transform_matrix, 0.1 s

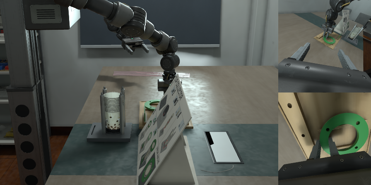R 554 -12 27, 0 0 -100, -100 4 0, 24. L 427 325 214, 40 -86 -31, -91 -42 2, 88. Base. Camera 352 -1556 625, 4 94 -33, 100 -4 -1
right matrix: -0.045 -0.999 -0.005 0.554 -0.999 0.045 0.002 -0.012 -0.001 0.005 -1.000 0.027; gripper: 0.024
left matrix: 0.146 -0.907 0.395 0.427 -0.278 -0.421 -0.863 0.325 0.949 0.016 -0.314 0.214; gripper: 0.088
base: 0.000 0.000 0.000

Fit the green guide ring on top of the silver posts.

right matrix: -0.045 -0.999 -0.004 0.555 -0.999 0.045 0.001 -0.013 -0.001 0.004 -1.000 0.031; gripper: 0.000
left matrix: 0.146 -0.907 0.395 0.426 -0.279 -0.421 -0.863 0.324 0.949 0.016 -0.314 0.214
